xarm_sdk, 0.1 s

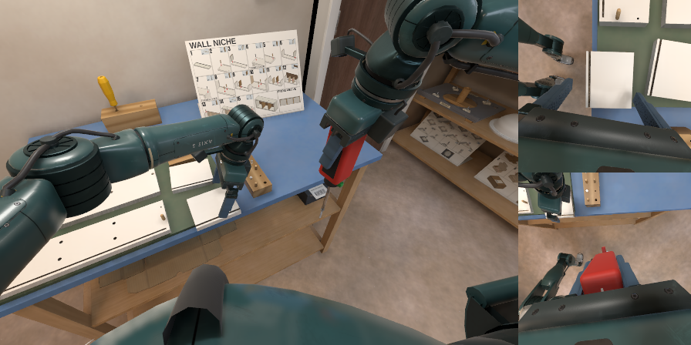R 365 -199 1082, 19 7 -98, 42 -91 2, 42. L 488 10 868, -9 36 -93, 100 7 -7, 110. Base. Head -11 47. Camera 108 -16 1340, 67 -13 -73, -19 -98 0
right.set_servo_cartesian([364.6, -198.7, 1081.9, 179.0, -11.8, 25.3])
right.set_gripper_position(323)
left.set_servo_cartesian([488.3, 9.9, 868.1, -175.8, -21.5, 92.5])
left.set_gripper_position(850)
base.move(0.0, 0.0, 0.0)
head.move(-11.2, 46.6)

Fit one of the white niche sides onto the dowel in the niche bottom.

right.set_servo_cartesian([364.3, -198.6, 1083.0, 179.0, -11.8, 25.3])
right.set_gripper_position(246)
left.set_servo_cartesian([500.4, 3.4, 866.0, -179.5, -22.4, 103.9])
base.move(0.0, 0.1, 0.0)
head.move(-11.1, 46.6)
